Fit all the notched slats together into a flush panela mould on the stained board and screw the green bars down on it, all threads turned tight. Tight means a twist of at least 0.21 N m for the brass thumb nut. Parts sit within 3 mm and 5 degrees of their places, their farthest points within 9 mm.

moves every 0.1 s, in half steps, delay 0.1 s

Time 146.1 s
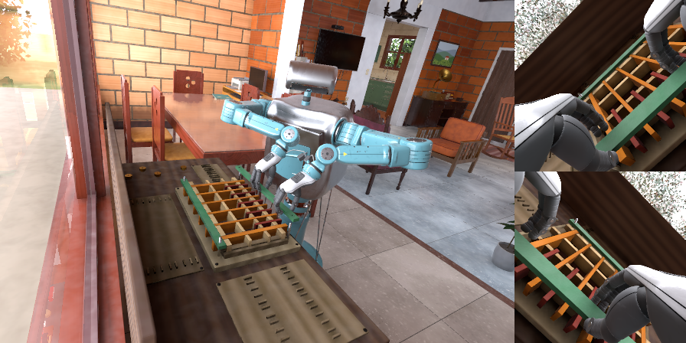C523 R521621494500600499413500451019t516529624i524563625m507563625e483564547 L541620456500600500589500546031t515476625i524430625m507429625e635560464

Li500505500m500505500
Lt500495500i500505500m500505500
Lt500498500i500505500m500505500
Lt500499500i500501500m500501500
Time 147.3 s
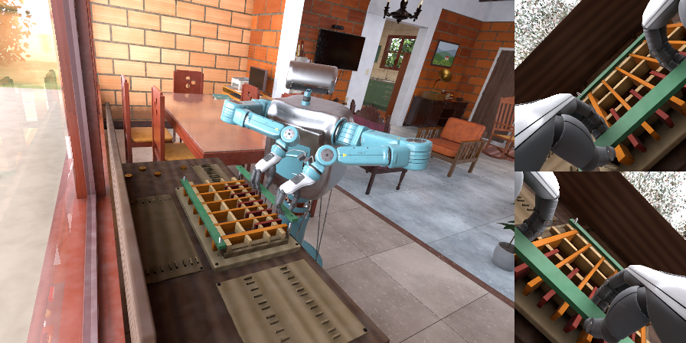C523 R521621494500600499413500451019t516529624i524563625m507563625e483564547 L541621456500600500589500546019t515470624i523436625m507436625e635560463

L500502500
R500502500 L500504500
R502506499501500502500 L500508500
R502508499 L499510498501500502500
R502506499500500503500 L500510497
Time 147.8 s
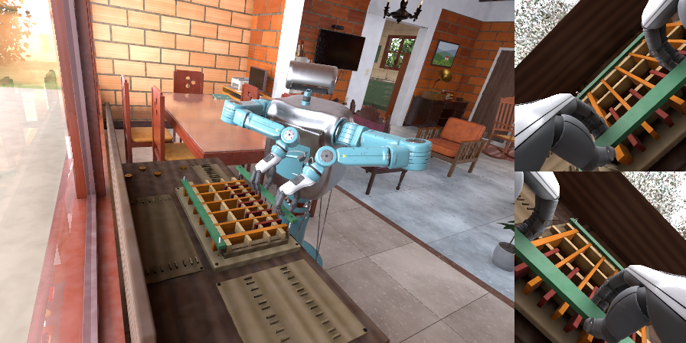C523 R521622494499600500413500451019t516529624i524563625m507563625e484564547 L541622456500600500589500546019t515470624i523436625m507436625e635561463

R500508500 L502510499
R500510500 L500510500
R500510500 L500510500
R500510500 L500510500
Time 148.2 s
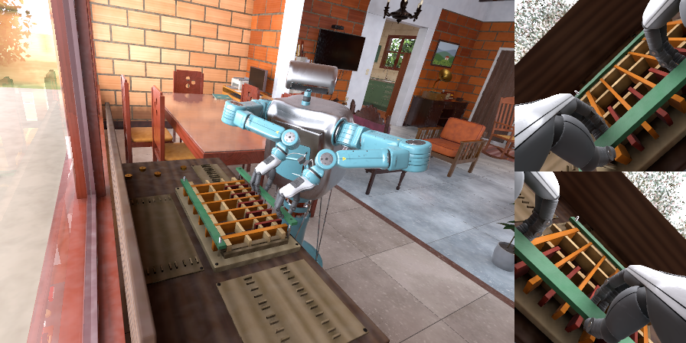C523 R521624494499600500413499451019t516529624i524563625m507563625e484565547 L541624456499600501589501546019t515470624i523436625m507436625e635562463

R500510500 L500510500
R500510500e497516500 L500512500
R500510500e497522500 L500512500e499500498
R500510500e498522501 L500512500e499498498
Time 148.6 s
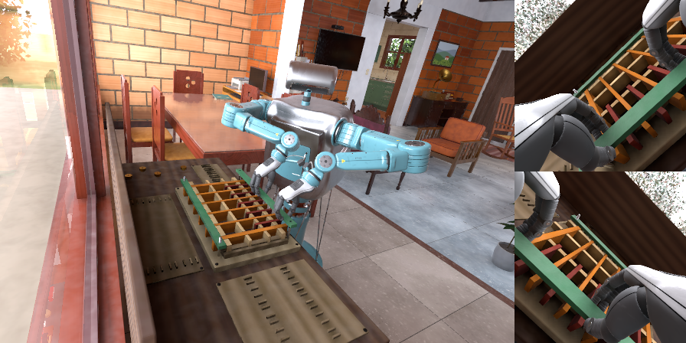C523 R521626494499600500413499451019t516529624i524563625m507563625e484567547 L541626456499600501589501546019t515470624i523436625m507436625e635562463

R500510500 L500508500
R500510500 L500510500
R500510500 L500512500
R500510500 L500512500
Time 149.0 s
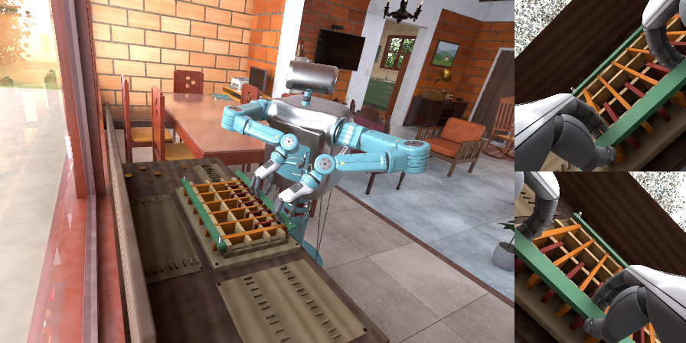C523 R521628494499600500413499451019t516529624i524563625m507563625e484571547 L541628456499600501589501546019t515470624i523436625m507436625e635563463

R500512500 L500510500
R500512500 L500510500
R500510500 L500512500
R500508500e500516500 L500510500
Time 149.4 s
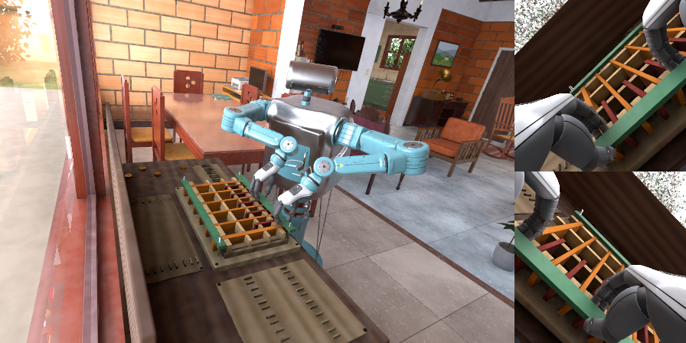C523 R521631494499600500413499451019t516529624i524563625m507563625e484572547 L541631456499600501589501546019t515470624i523436625m507436625e634563463

Re498516501 L500506500
R500502500
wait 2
Rt500509498i499495499m499495499 Lt500491498i500505499m500505499
R500498500t500499500i500499500m500499500 L502500499t500499500i500501500m500501500
Ri500501500m500501500 Lt500501500i500499500m500499500
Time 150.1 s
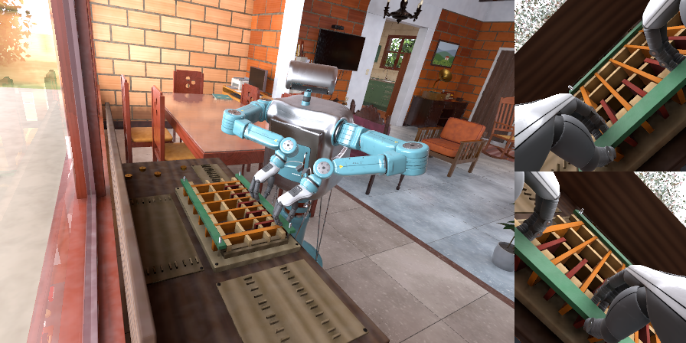C523 R521631494499600500413498451019t516529624i524563625m507563626e484575547 L541632456499600500589501546019t515470624i523436625m507436625e634564463

R500494500t500501500i500500499m500500499 L500496500t500501500i500498500m500498500
R496480501500498500500t500501500i500501500m500501500 L500482500t500501500i500497500m500497500
R484464502500496500500t500500499i500501500m500501500 L500464500t500502500i500497500m500497500
R452462509500486500500t500493499i500508500m500509500 L503444498500498500500t500503500i500497500m500497500
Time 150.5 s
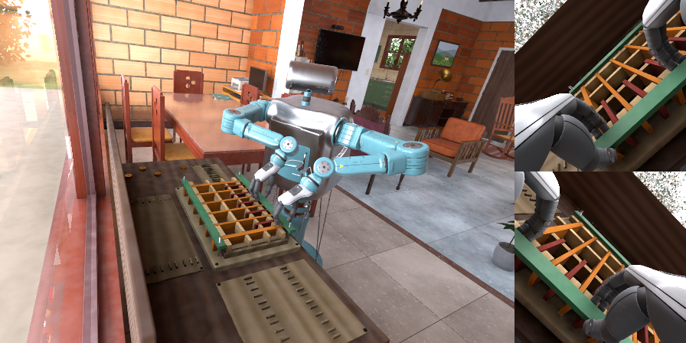C523 R521630494499600500413499451022t516527625i525564625m507564626e484574547 L541630456499600501589501546024t515472625i524434625m507434625e634564463

R418472516502474499500t499491500i500510500m500510500 L506428491500494500500e513472508
R397480522502468499500t499493500 L512420479500486500500t500502500m500498500
R389486522500466500500i499504500e402478590 L521420467502478499500i500499500
R388492521500464500500e412482600 L529440456502472499500
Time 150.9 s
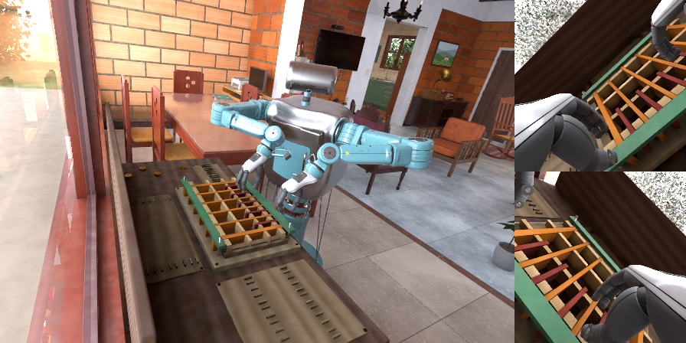C523 R506623497499600500422499437039t516519624i525574625m507573626e468569557 L543616454499600500586501551029t515475625i524431625m507431625e637559464

R389496522502464499500e423492604 L530464450500468497500
R388498523502464499500e436498605 L529490451499470498500
R387500522500464500500e447502604 L526510458499474498500
R388500521500466500500e460504597 L520524470499482498500
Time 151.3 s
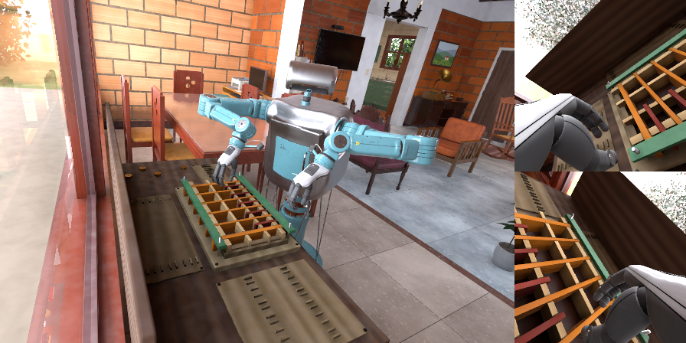C523 R482622502499600500441500419040t515519624i524575625m507574626e452567579 L549607444499600501573500568030t515476625i524430625m507430625e641557466

R389504522500466500500e469506593 L511528484499490498500
R389506522500464500500e480506577 L504518495
R388508521500464500500e486506565 L500506500500498500500
R388510521500464500500
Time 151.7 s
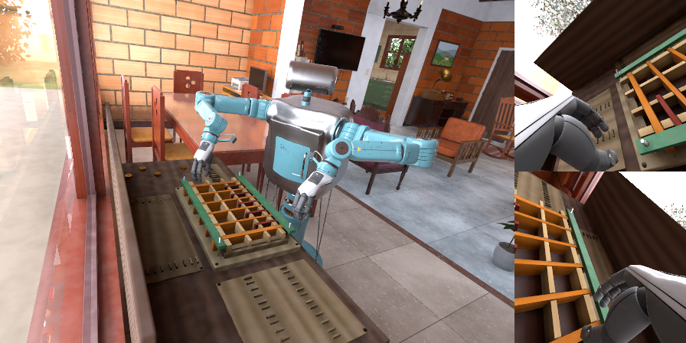C523 R459623506500600500464500407040t515519624i524575625m507574626e445568599 L552612440500600500567500574030t515476625i524430625m507430625e641559466

R388512521500464500500
R389516522500464500500 L499500498
R392522523500464500500
R398530521500466503500
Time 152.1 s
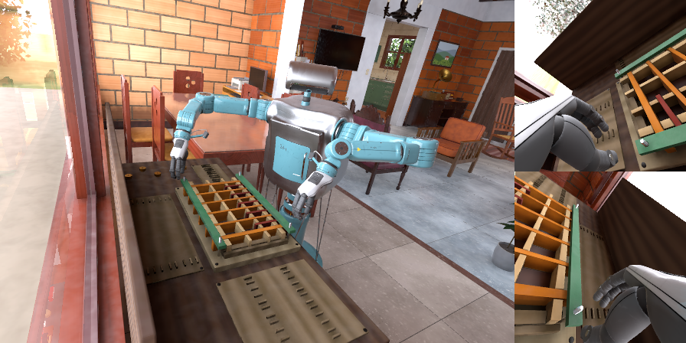C523 R435625511501600500489500401040t515519624i524575625m507574626e444571606 L552612440500600500567500575030t515476625i524430625m507430625e641559466

R410536517500470503500 L500500500
R437538512501478502500
R465534506500488500500
R485522504
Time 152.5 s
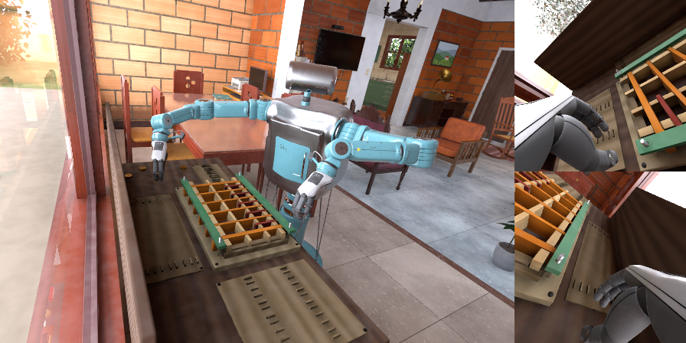C523 R416632515501600500510500401040t515519624i524575625m507574626e445578601 L552612440500600500567500575030t515476625i524430625m507430625e641559466

hold
hold
hold
B501496500
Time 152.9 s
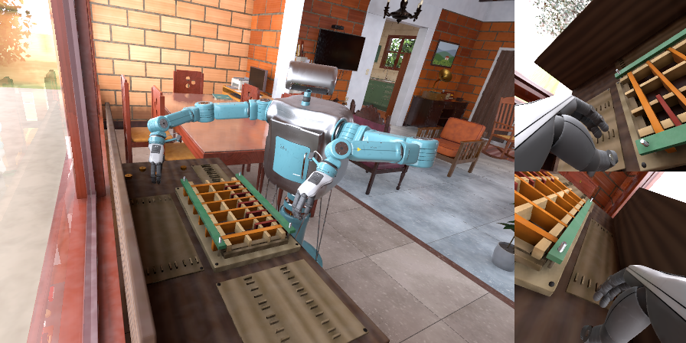C523 R415635515501600500512500401040t515519624i524575625m507574626e445580599 L552612440500600500567500575030t515476625i524430625m507430625e641559466

B503486500
B506471499
R496502501500500500500 B508458499
B510449499
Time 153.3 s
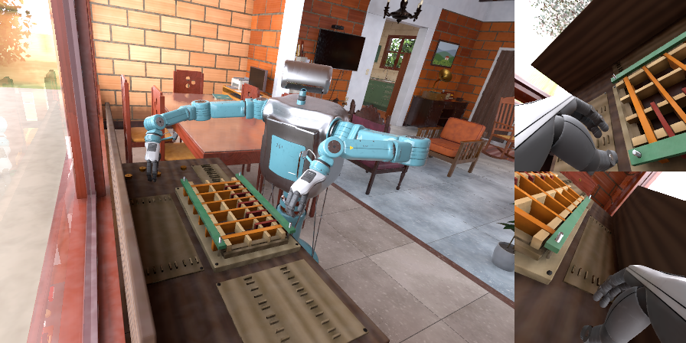C523 R407635520500600500512500401040t515519624i524575625m507574626e440580602 L544612444500600501567500574030t515476625i524430625m507430625e636559469

B511445498
R500500500 B511446498
B510453499
B508463499
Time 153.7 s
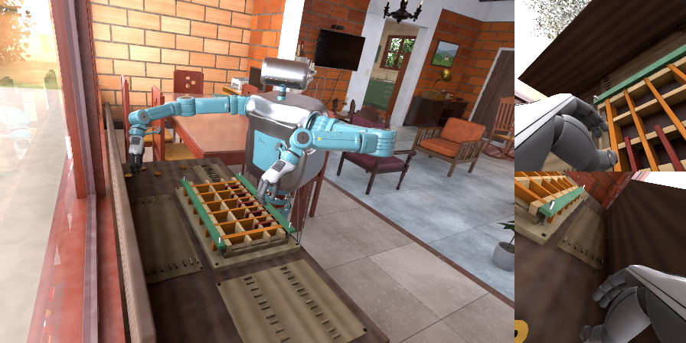C523 R385635533500600500511500401040t515519624i524575625m507574626e419580615 L522612457500600500567500574030t515476625i524430625m507430625e614559481

B504477499
hold
hold
hold
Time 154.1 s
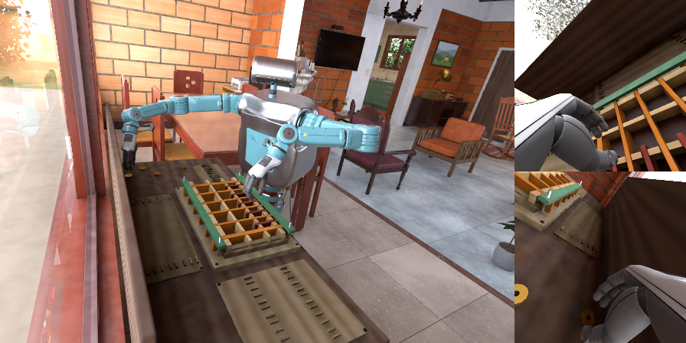C523 R378635538500600500511500401040t515519624i524575625m507574626e410580621 L515612462500600500567500574030t515476625i524430625m507430625e604559487

hold
hold
hold
hold
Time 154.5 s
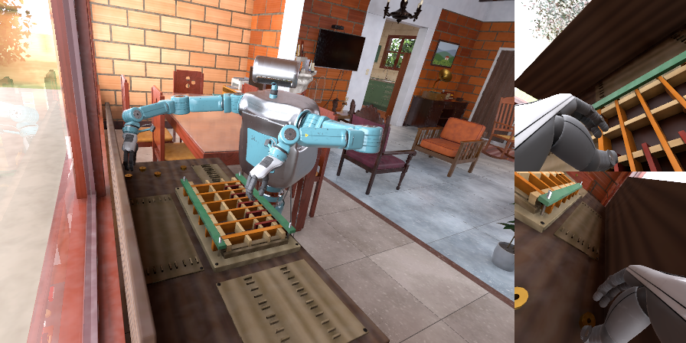C523 R379635537500600500511500401040t515519624i524575625m507574626e410580621 L515612461500600500567500574030t515476625i524430625m507430625e605559487

hold
L497500502
L488500517500504500500t500505500i500495500m499495500
R499504498 L473498535500508500500
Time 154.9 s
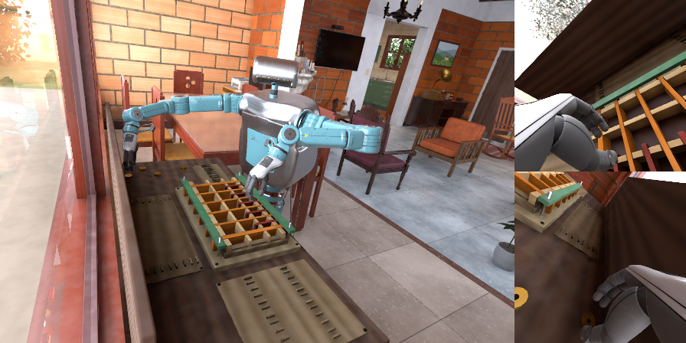C523 R379635537500600500511500401040t515519624i524575625m507574626e410580621 L515612462500600500567500574030t515476625i524430625m507430625e605559487

R494516495 L456498558500512500500m500496500
R487526490 L440498574500516500500
R484536489 L433498584500518500500e438470484
R486542491t500502500i500497500m500496499 L431498588500520500500
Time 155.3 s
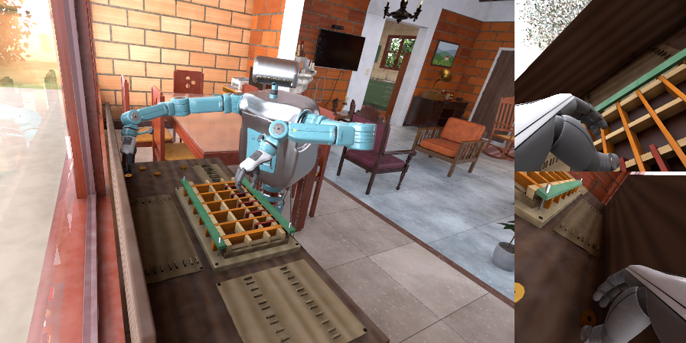C523 R377639536500600500511500401040t515519624i524575625m507574626e411581618 L505612475500600500574500567040t515480624i524426625m507425625e598556484

R492540496t500504500i500495500m500494499 L431498591500520500500
R499532498 L430498590500520500500
R500516500t500504500i500495500m500495500 L430498590501520502500e413476497
Ri500495500m500496500 L430498590501520502500e406476505
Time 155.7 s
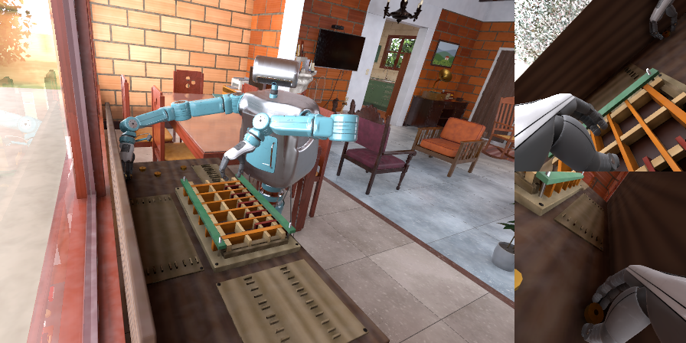C523 R376646535500600500511500401032t516522624i524570625m507569625e413585613 L490611494500600500583500555040t515480624i524426625m507425625e580551482

R500500500t500503500i500495500m500496500 L430500590500520500500e404480509
Rt500503500i500495500m500495500 L430502590500520500500e402486515
Rt499503500i500495500 L430502590501520502500e404490521
Rt499500500i500499500m499500500 L430502590501520502500e406496527
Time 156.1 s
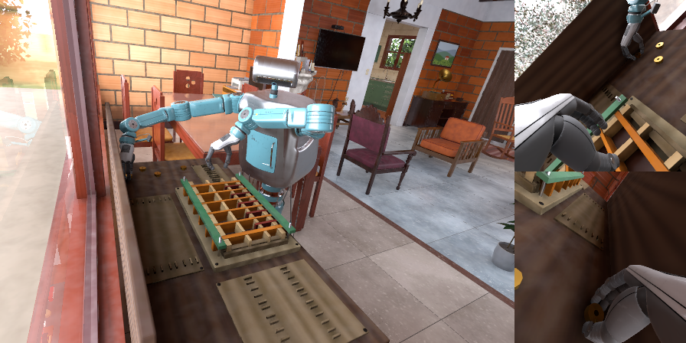C523 R375646535500600500511500401025t516524624i524565626m507565625e413586613 L475611513500600500591500542040t515480624i524426625m507425625e560546484

Rt500504499i500499499m499499499 L431504588500520500500e406498535
R500498500t501509499i500498499m500498499 L431504588500520500500e411500538
R500482500t501509498i499497499m500497499 L430506590501520502500e415504543
R500460500t501506499 L430510590501520502500
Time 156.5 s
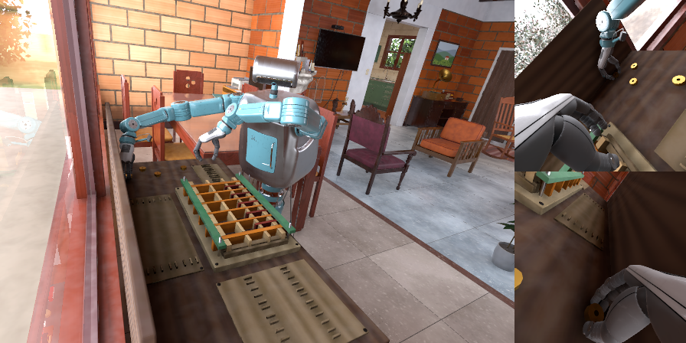C523 R376646535500600500511500401024t515526624i524564625m506564625e413586613 L460612532501600500596499529040t515480624i524426625m507425625e539545491

R501432504500502500500t501506499i499495499m500496499 L431512588501520502500
R507414510500506500500t501507499m500495499 L432514590501520502500
R516404525500516500500t501508499e479446565 L431518588500520503500
R526406538500524500500t501510498i499495499e480442584 L433526587498520501500e431564558
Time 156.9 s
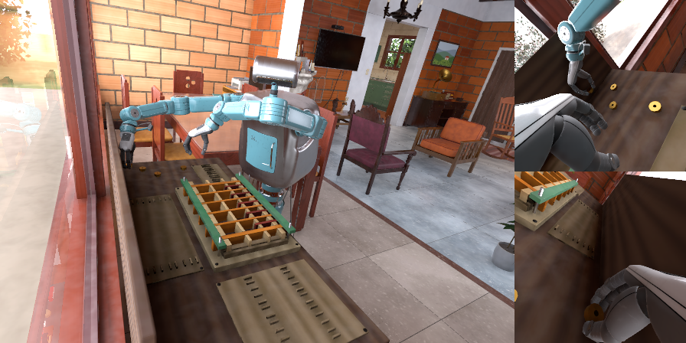C523 R376631536500600500508500400023t515525624i524564625m506564625e411580618 L445615552501600500599499514040t515480624i524426625m507425625e522549502

R534420549499532498500t501511497m500495498 L433534584500518500500e434594556
R538436554500536497500 L437544579501518502500e444604559
R539450556500538497500 L446558568500516503500e458606558
R540460555499538498500i499494498 L458568554500512503500e472594553
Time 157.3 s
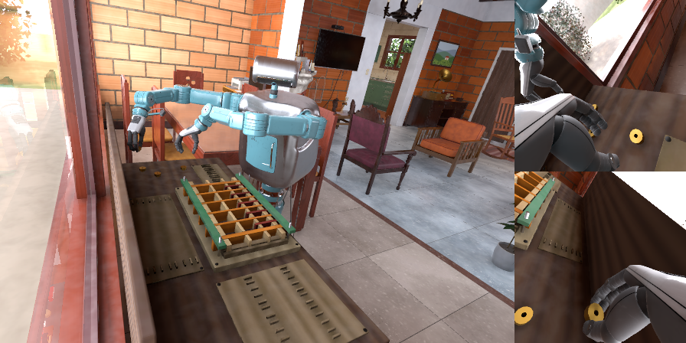C523 R383615547500600500484500401023t516526624i523564626m506564625e408569637 L431623570501600500600499500040t515480624i524425625m507425625e508566515

R540470555499538498500 L474562532e487574537
R540478555502536499500 L490548513e499554518
R540484555502536499500 L497528502500502500500e503534508
R539490556502538499500 L499510498e503512500
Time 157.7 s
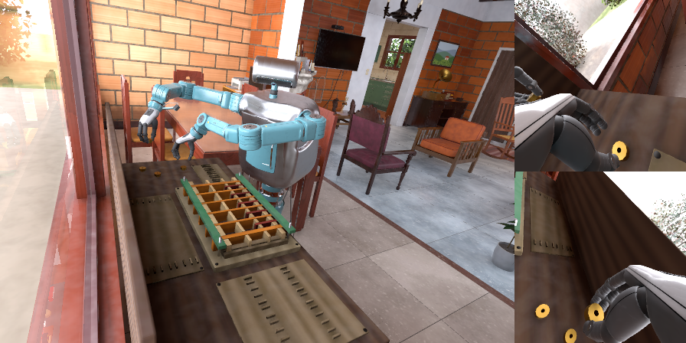C523 R392609559499600500458499409023t516526624i523564625m507563625e410565652 L427634576500600500600500496040t515480624i524425625m507425625e504582524

R537500553500536497500
R533510548500532497500
R526518535500524500500
R517522522500516500500
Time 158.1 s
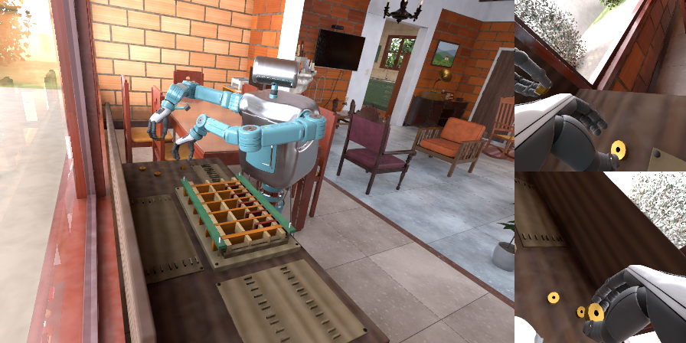C523 R399610570500600500436500423023t516526624i523564625m507563625e413566662 L426635576501600500600499496040t515480624i524425625m507425625e504583524

R507514510
hold
R500500500502500499500
hold
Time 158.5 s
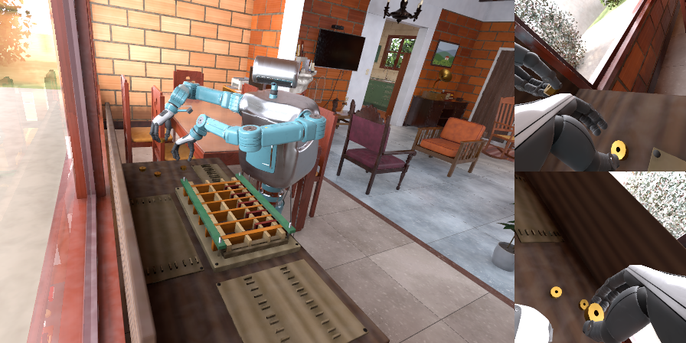C523 R401612572500600500433500426023t516526624i523564625m507563625e414567664 L426635575500600500600499496040t515480624i524425625m507425625e504583524

hold
L500514500
L502528499500498503500e506528501
L502540499e508544504
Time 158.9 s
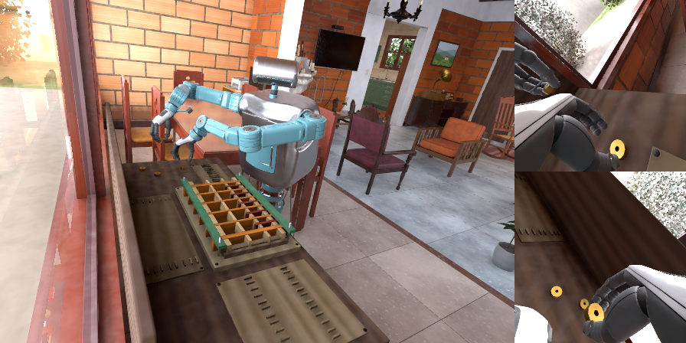C523 R401612572500600500433500426023t516526624i523564625m507563625e414567664 L426637575500600500600500496040t515480624i524425625m507425625e504584524

L502542499t500496500i500503500m500503500e509540506
L499538498t500494500i500505500m500505500e508532507
L500528500t500494500i500505500m500505500e505526506
L500516500t500495500i500505500m500505500
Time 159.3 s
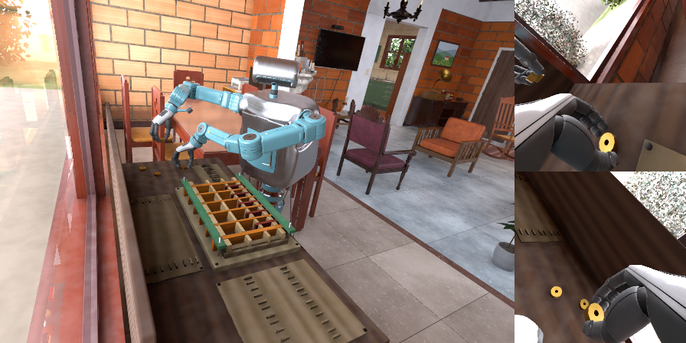C523 R401612572500600500433500426023t516526624i523564625m507563625e414567664 L427645575499600500600501497033t515476625i524429625m507429625e506592525

Lt500495500i500505500m500505500
Li500505500m500505500
Lt500501500i500505500m500501500
Lt500497499i500501500m500502499
